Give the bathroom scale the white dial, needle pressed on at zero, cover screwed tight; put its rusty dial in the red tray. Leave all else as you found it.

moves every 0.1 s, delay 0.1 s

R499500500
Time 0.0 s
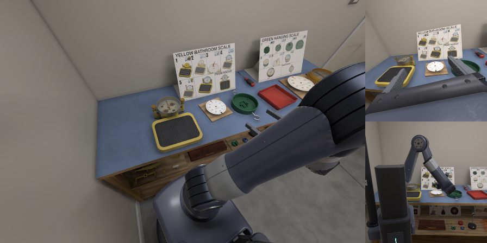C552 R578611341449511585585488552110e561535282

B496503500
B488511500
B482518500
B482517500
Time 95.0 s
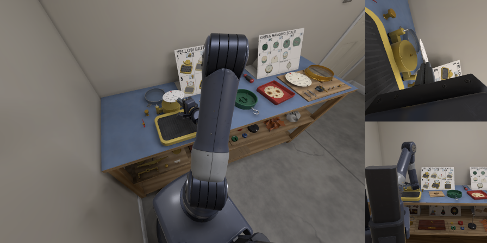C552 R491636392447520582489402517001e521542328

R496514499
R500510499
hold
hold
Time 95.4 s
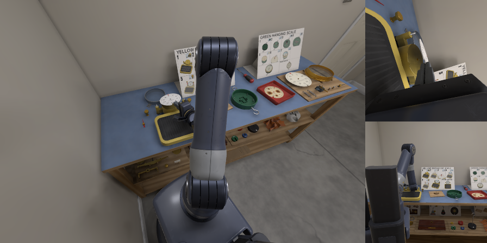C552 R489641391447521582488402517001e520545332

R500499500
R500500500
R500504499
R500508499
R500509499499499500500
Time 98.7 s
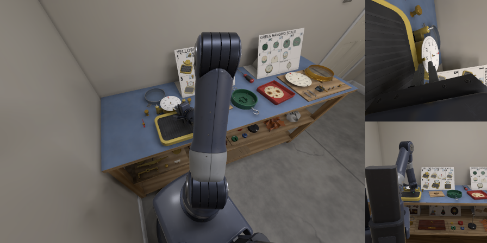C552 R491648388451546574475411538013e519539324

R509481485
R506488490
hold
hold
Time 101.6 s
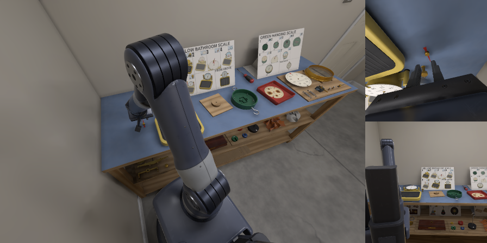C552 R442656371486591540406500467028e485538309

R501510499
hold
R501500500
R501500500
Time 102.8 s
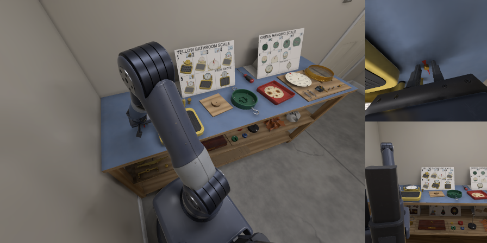C552 R441666371486591539406500466028e481542314

R501500499500500500472
hold
hold
hold
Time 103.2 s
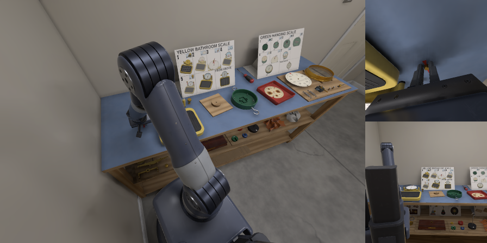C552 R441666371485591539406500465014e481542314

hold
hold
R501490501
R502479501
R506471504501501500500
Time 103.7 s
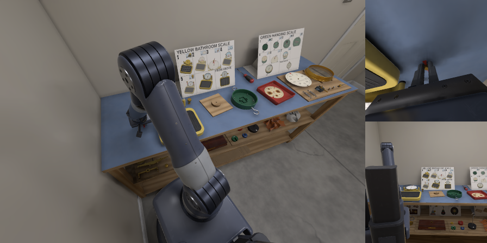C552 R441664371486591539406500466013e482541313

R512470508
R522474516501502500500
R531478523502503501500
R536480527503504501500
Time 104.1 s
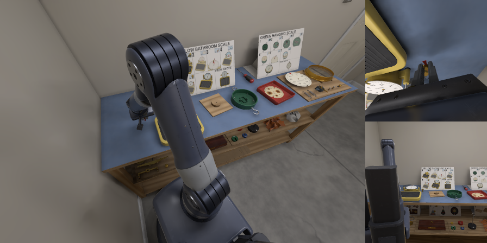C552 R446652375486591540406500467013e490536309

R538481528503504501500
R539483528
R540485529
R539490529499499499500
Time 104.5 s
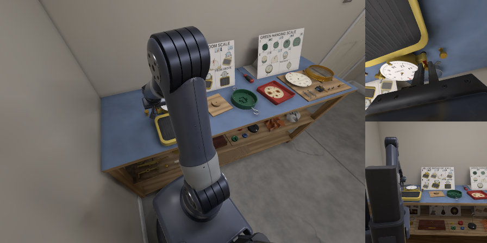C552 R465643389487589544404500471013e501533309

R537495528497497499500
R529502522497496499500
R520507515498497499500
R511511508
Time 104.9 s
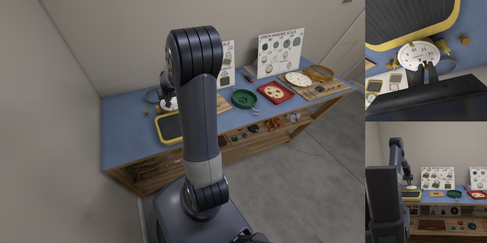C552 R479643400486591540406500467013e506535316

R505513502
R502508500
R501503499
hold
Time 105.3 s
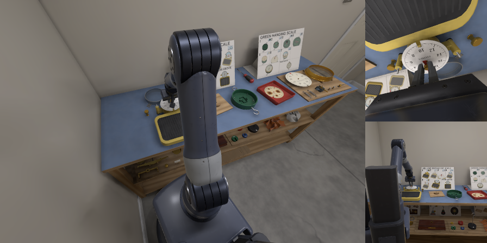C552 R481647401486591539406500467013e506537318

hold
hold
R500502500500499500500
R500504500
R500505499
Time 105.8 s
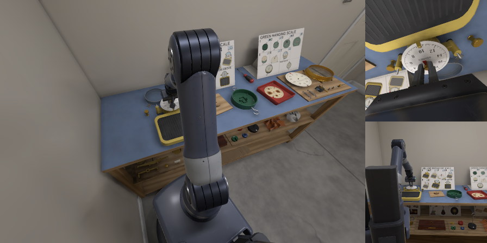C552 R481648401486591539406500466013e506537319

R500505499
R500507499
R500500500
hold
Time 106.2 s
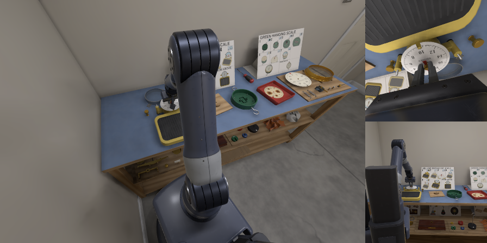C552 R481649401486591539406500466013e505537319

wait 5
R501500500
R501502500
R501504500
R500504500
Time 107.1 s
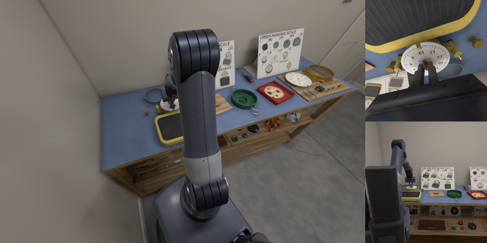C552 R481649401486591539406500466013e505537320

R500504500
hold
R500503500
R501504499
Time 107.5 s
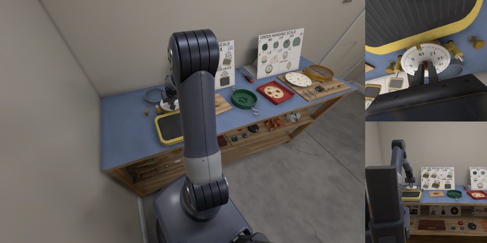C552 R481650401486591540406500466013e505537320

hold
R500505499500500500500
hold
R500505500500499500500
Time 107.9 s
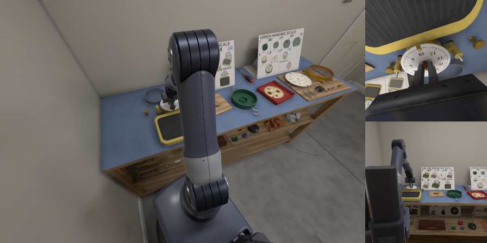C552 R480650401485590541406500466013e505537320

R500500500500500500500
hold
hold
hold
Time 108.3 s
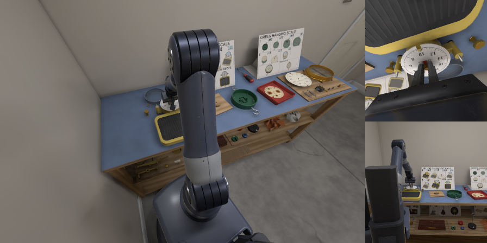C552 R481649401485590541406500466013e505537320

hold
R500500500500500500515
R500500500500500500513
hold
hold
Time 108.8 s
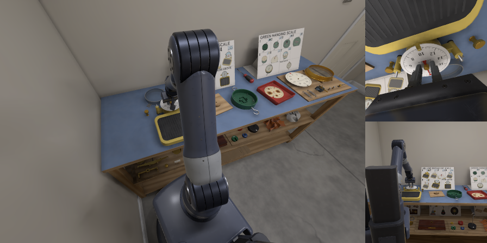C552 R480650401485590541406500466026e505537320

hold
hold
R501488500
R499478500500498499500
R494479501500491495500
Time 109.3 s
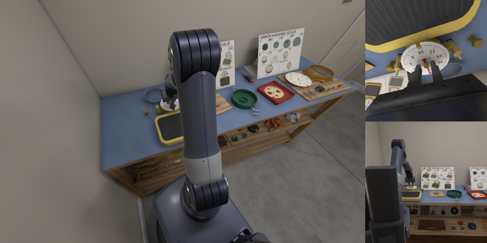C552 R481646401485590541406500466026e506537319

R487487503499481491508
R479493506498469487500
R473497507497460483500
R470500508497454482500
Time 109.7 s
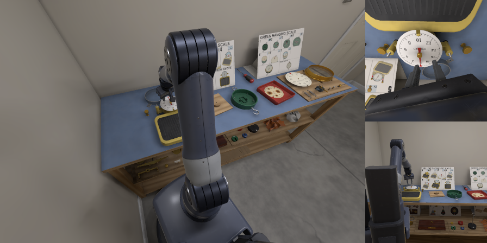C552 R473641403487593534425513435034e504536318

R471501507496453484500
R471503507495452485500
R472507507495452486500
R473511506495451488500
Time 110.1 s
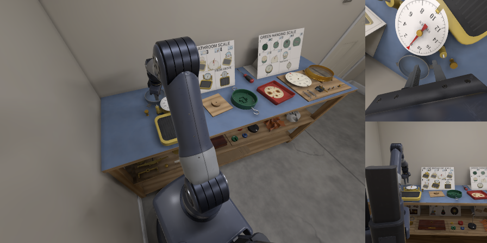C552 R459643407492598519501519402034e494546328

R474513505495451490500
R475515505494450492500
R476517505493451493500
R480517505494457494500
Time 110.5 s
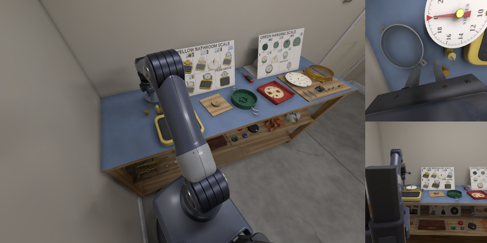C552 R447650409497600505569506428034e485558337

R484516503495466496500
R491517502497478498500
R496517501499490500500
R499510500500497501500
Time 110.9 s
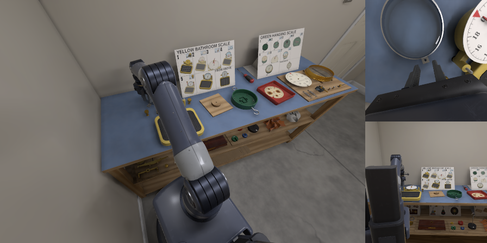C552 R443657410501600500590500456034e481567341

R500503499500499500500
hold
hold
R501506500
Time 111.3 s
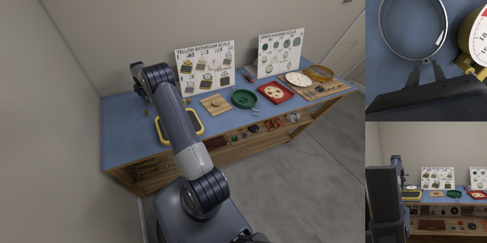C552 R442659410500600500591500458034e480568342

R501512500500499500500
R501513500
R501510500
R501510499
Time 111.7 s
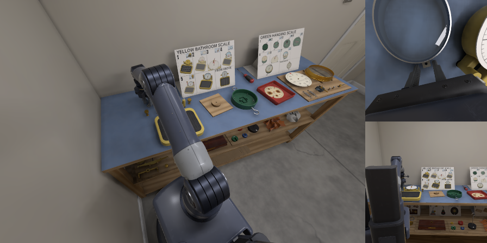C552 R442664410501600500591499458034e480571343

R501509499
hold
hold
hold
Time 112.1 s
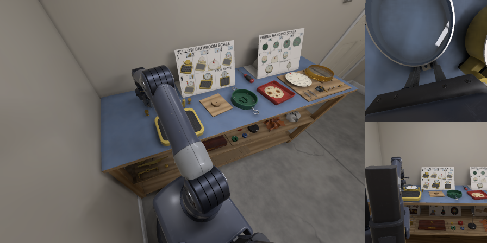C552 R442666410501600500591500458034e479572343

R501500500500500500476
hold
hold
hold
hold
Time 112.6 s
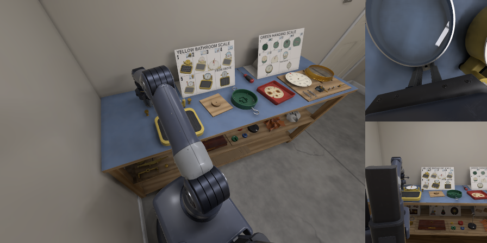C552 R442666410500600500591500458022e479572344

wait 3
R501490499
R501478499500501500500
R499463499501503501500
R499455498501506500500
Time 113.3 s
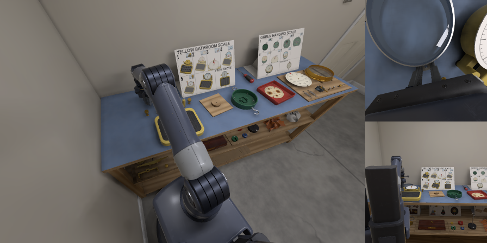C552 R442658410500600500590500456022e481568341

R500456495501511500500
R503464492501517500500
R512476487500521500500
R521485482500524499500
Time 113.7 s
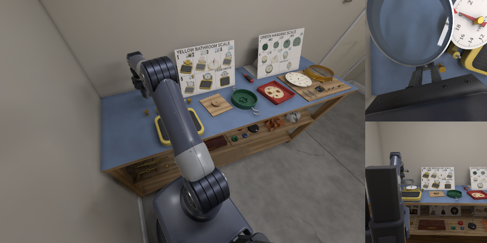C552 R444643406500600500577500436022e484559336

R530491476501529499500
R534495473501532500500
R530499477500527500500
R521504484500519499500
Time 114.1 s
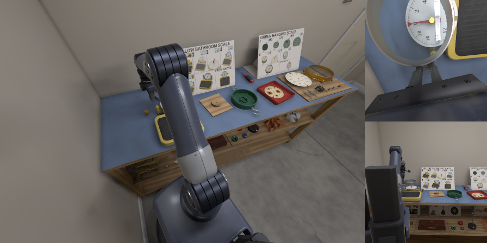C552 R456641397499600500546500411022e490549329

R512509491500510499500
R506511496500504499500
R502507498
hold
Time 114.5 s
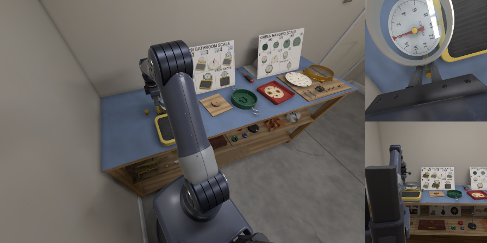C552 R460645394500600499533500406022e492546328

hold
R501499500
hold
R500501500
R500503500
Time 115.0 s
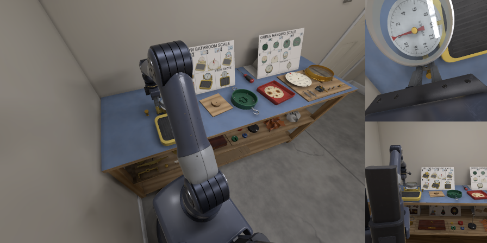C552 R460646394500600500534500406022e492547328

R500504500501500499500
R500504500
R500504500
R501504500
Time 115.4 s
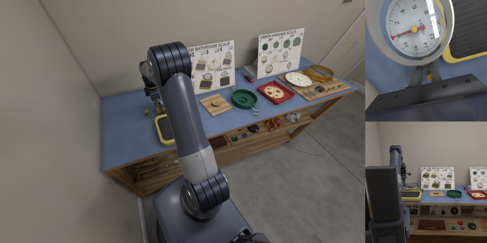C552 R460648395501600500534500406022e492547328

hold
hold
hold
R501502499
R501505499
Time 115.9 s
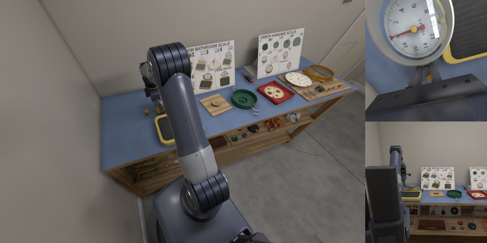C552 R460649395500600500534500406022e491548329

R501506499
R501505499
hold
hold
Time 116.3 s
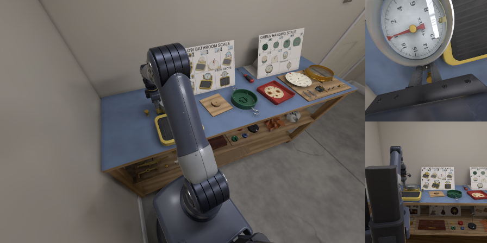C552 R460652395501600500534500406022e491549330

R501501499500500501515
R501501499500500501514
hold
R500499500
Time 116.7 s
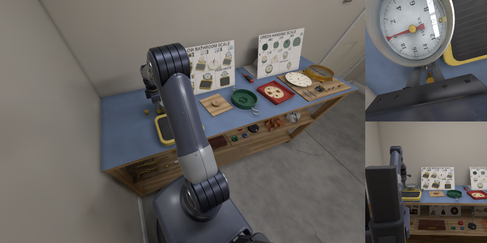C552 R460652394500600500534500406035e491549330

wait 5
R501499499
hold
R501499499
hold
hold
R501488499
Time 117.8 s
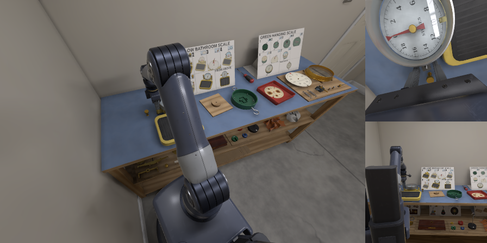C552 R460652395500600500534500406036e491549330

R501477499
R500469499500499500500
R498469499500496500500
R494480498500489500500
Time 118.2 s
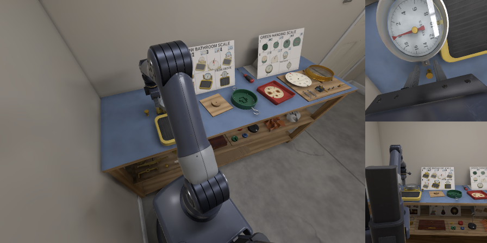C552 R459642394500600500535500406036e493545326

R490494496499480500505
R483506493499467500500
R478513492500457500500
R478515492500452500497
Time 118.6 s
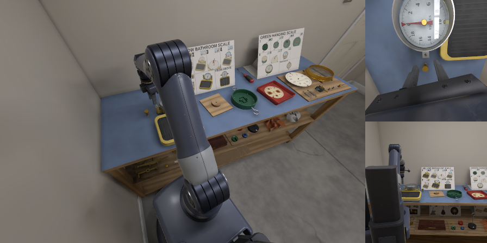C552 R453641392500600500568500427041e489546325

R481513494499450500500
R486510496499451501500
R490508497499452501500
R494508499500460500500
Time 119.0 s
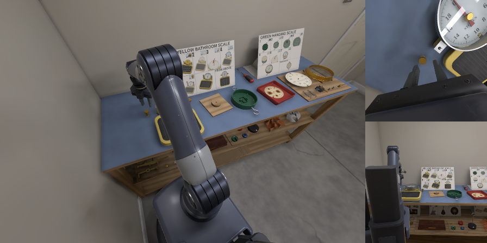C552 R446646390500600500600500493038e485549327

R496508500500469500500
R498511499500481501500
R499513499500491501500
R500509499
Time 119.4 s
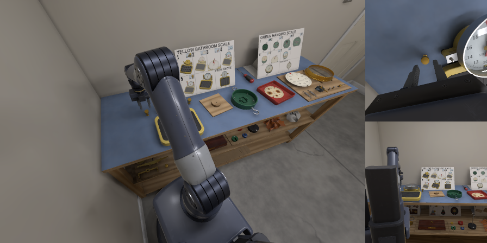C552 R444651390500600500595500532038e483551328

hold
hold
hold
R501506500
R500513500
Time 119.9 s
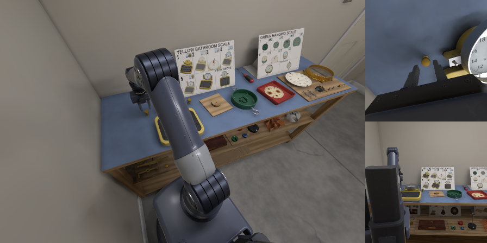C552 R443653390500600500594500533038e483552329

R500515500
R500512500
R501506500
hold
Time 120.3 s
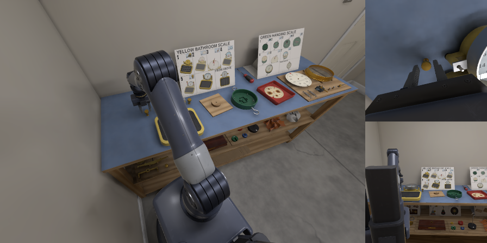C552 R443658390500600500594500533038e482554331

R501500499
R501500499500500500482
hold
hold
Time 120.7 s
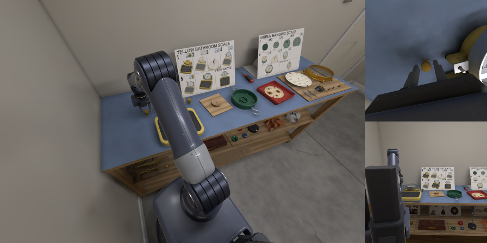C552 R443659390500600500594500533031e482554331

hold
hold
hold
R501499499500500500493
R501499499500500500504
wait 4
R500487500
R502474500
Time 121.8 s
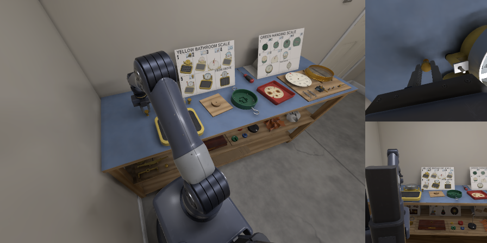C552 R443659390500600500594500533025e482554331

R508463501500503500500
R516458504500507500500
R524458506500510500500
R530465507500511500500
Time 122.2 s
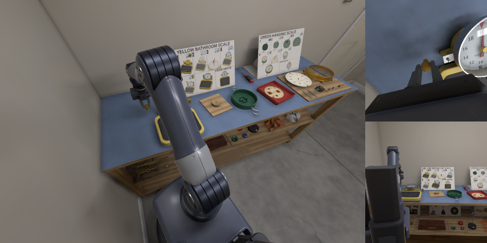C552 R448643391500600500596500527025e488546326

R529479506500505500500
R525492505500499500500
R516505503
R508511501
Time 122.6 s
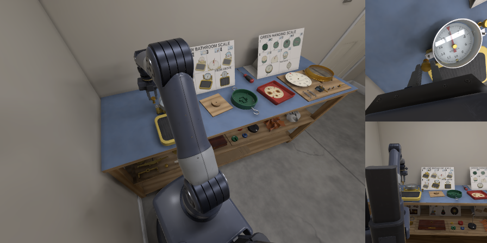C552 R459636394500600500598500521025e493544325

R502509499
hold
hold
hold
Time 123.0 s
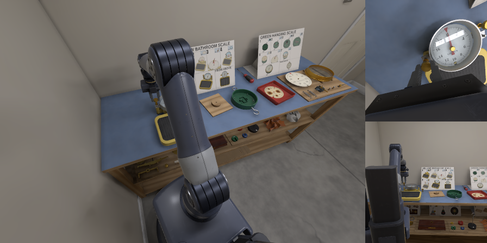C552 R460639394500600500598500521025e493544325

R501500500
R501503500
R500505500
R500505499
R500504499
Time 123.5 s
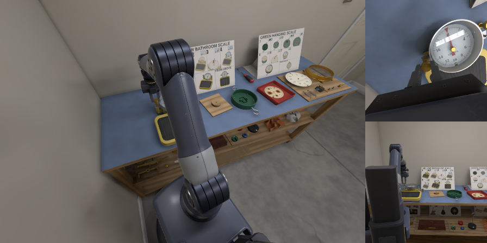C552 R460640395500600500598500521025e493545326

R501504499
R501505499
hold
R501499499
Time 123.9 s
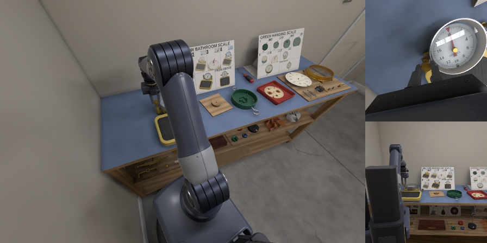C552 R460642394500600500598500521025e493545327

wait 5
R501500500
R501501500500503500500
R501501500500523500500
R500501500501544500500
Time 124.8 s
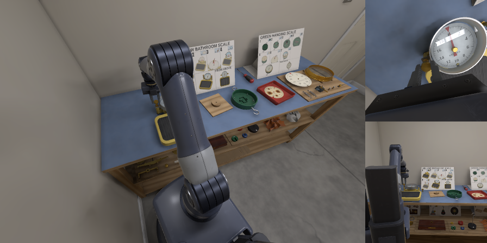C552 R460642395500600500600500508025e493546327

R500501500501554500500
R500501500501556500500
R500501500501556499500
R500501500501556499500
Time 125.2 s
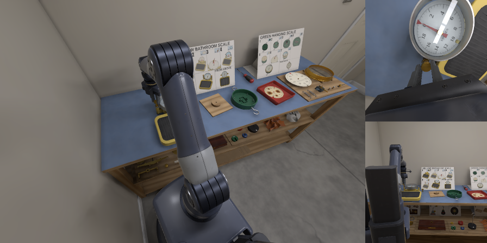C552 R460642395500600500574500433025e492546327

R500501500501556500500
R500501500501555500500
R500501500501555500500
R500501500501556500500
